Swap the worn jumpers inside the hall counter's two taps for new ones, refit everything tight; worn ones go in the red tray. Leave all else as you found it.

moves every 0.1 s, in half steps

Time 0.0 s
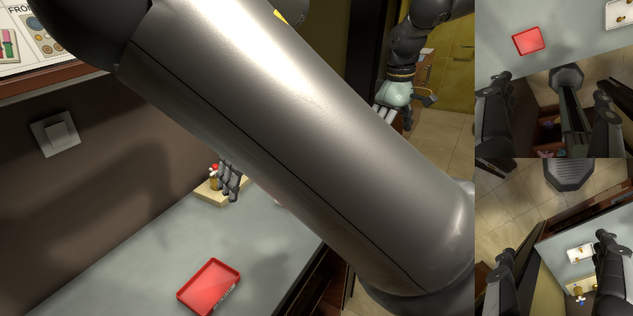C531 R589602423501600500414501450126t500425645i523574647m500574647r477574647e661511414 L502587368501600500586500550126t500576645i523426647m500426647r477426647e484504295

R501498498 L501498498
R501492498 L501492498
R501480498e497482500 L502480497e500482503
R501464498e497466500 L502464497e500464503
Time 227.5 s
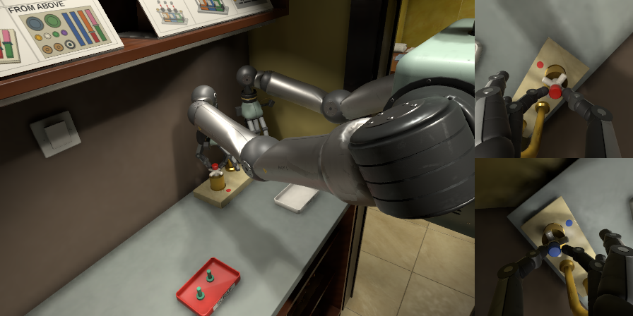C531 R501638511502600501539500408023t500480644i523579644m500521646r477579645e566593455 L468639464502600499401502512022t500523645i523421645m500483647r477420645e506590387

R500472493t500493500i500514492r500517490 L499472496t500506500i500486492m500492499r500483490
R502484492t500496500i500513492m500501500r500516489 L497486495t500503500i500487492
Rt500499500i500512492r500511492 L497494495t500499500i500488491r500489492
Ri500509493r500507494 Lt500498500i500491493
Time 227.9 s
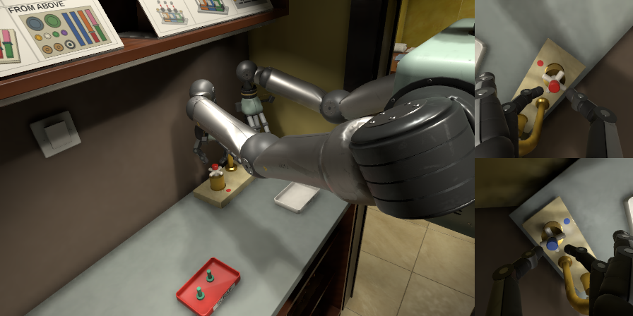C531 R501634510502600501539500408033t500474645i523594636m500525646r477595635e565592454 L467635464502600499401502512035t500529645i523406637m500476646r477404635e506588387

Ri500507495r500504497 Li500493494r500496496
Rr500503497 Lr500497497
Rt500501500r500502498 Lt500499500m500501500r500497497
Rt500504500m500496500 Lt500496500m500504500
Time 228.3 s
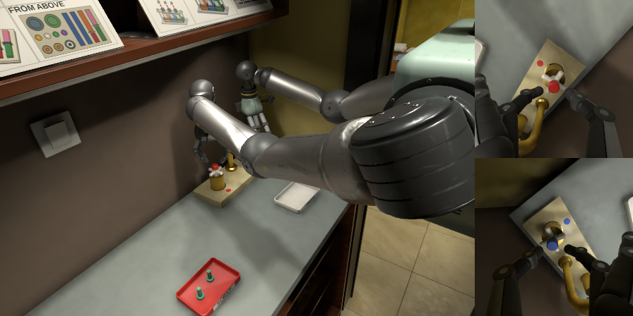C531 R501634510502600501539500408033t500474645i523602630m500524646r477600632e565592454 L467635464502600499401502512034t500527645i523398630m500475646r477402633e506588387

Lt500495500i500499499
Rt500504500m500496500 Lm500504500
Rt500504500m500496500 Lt500496500m500504500
Rt500504500m500496500 L502498496t500496500m500504500
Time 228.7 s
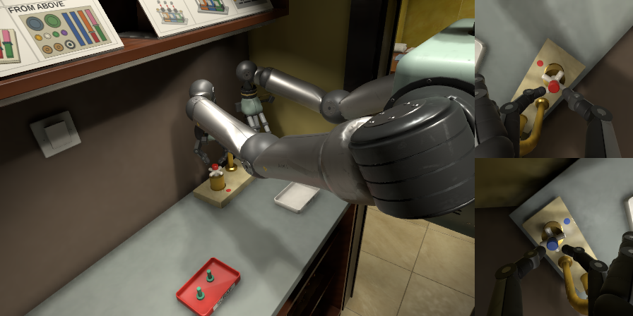C531 R501635510502600501539500408024t500478645i523602630m500520646r477600632e565592454 L467635464502600499401502512025t500522645i523397629m500480646r477401632e506588387

Rt500504500m500496500 Lt500496500m500504500
Rt500504500m500496500 Lt500496500m500504500
Rt500504500m500496500 Lt500496500m500504500
R502502496t500504500m500496500 L502502496t500496500m500504500
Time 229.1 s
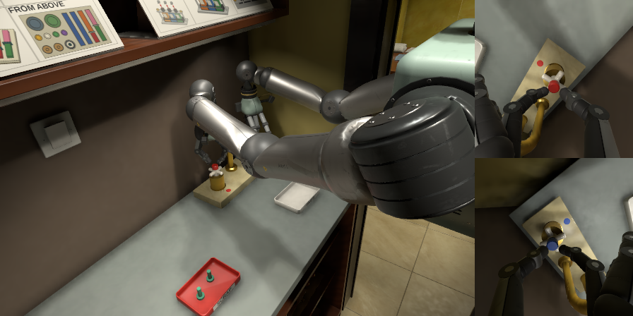C531 R501635510502600501539500408015t500483644i523602630m500515646r477600632e565592454 L467635464502600499401502512015t500518645i523397629m500485646r477401632e506588387

R502506496t500504500m500496500 L502506496t500496500m500504500
R502508496t500504500m500496500 L502508496t500496500m500504500
R501508497t500504500m500496500 L502508496t500496500m500504500
R501508497t500504500m500496500 L502510496t500496500m500504500
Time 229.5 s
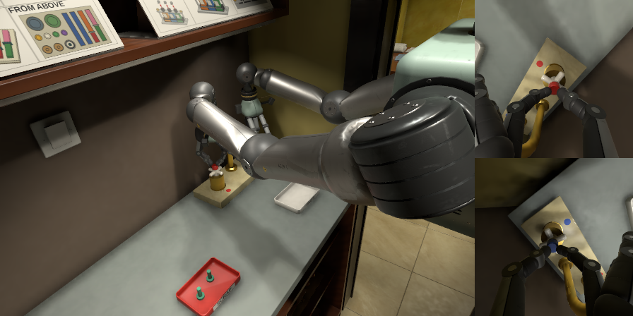C531 R501636510502600501539500408006t500487644i523602630m500511646r477600632e565593454 L467637464502600499401502512007t500513645i523397629m500488646r477401632e506589387

R502508496t500504500m500501500 L501510494t500496500m500499500
R502514496 L499512496t500496500m500499500
R502518496t500504500 L501518497t500495500
R503522493t500504500 L502522496t500495500
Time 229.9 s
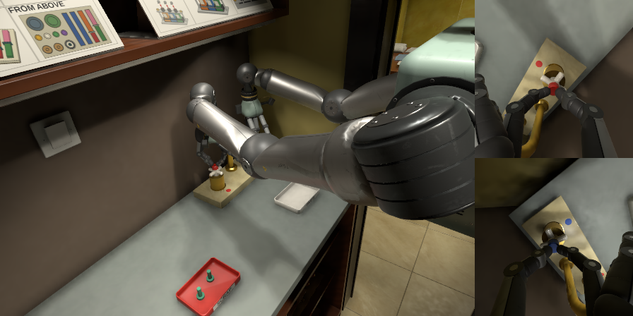C531 R501637510501600502539501408006t500489645i523602630m500512646r477600632e566592455 L467637464501600500401501512006t500511645i523397629m500487646r477401632e505588387

R503526493 L504524495t500495500m500499500
R503530493t500504500m500501500 L505530497t500495498i500501501m500508497r500497497
R503534493t500504500 L505534497i500503503r500498499
R503538493t500504500 L505536497i500504504r500499499
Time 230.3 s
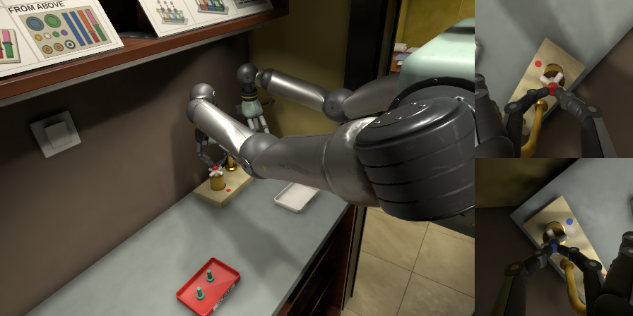C531 R501637510500600503539503408005t500490644i523602630m500513646r477600632e566592456 L466638464501600500401500512006t500509644i523398630m500486646r477401632e505588386

R504540492m500501500 L505538497
R503542491 L505538497i500501501r500501501
Rm500501501 Lr500503502
Rt500503499m500493498
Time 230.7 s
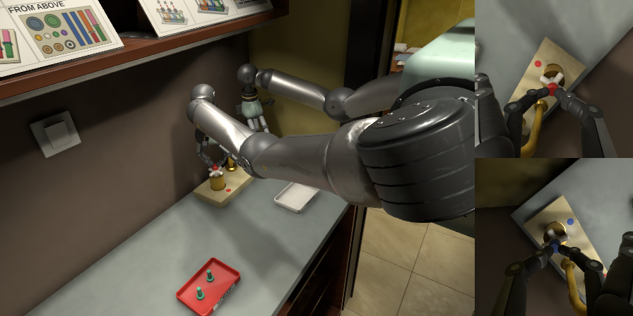C531 R501637511500600504539503408006t500491644i523602630m500514646r477600632e566592456 L466638464500600501401500512006t500509644i523401632m500485645r477400632e504588386

R497504502500500500500i500498502r500501499 L497504502500500500500
Ri500497503
Rt500503499r500499500
Ri500499501
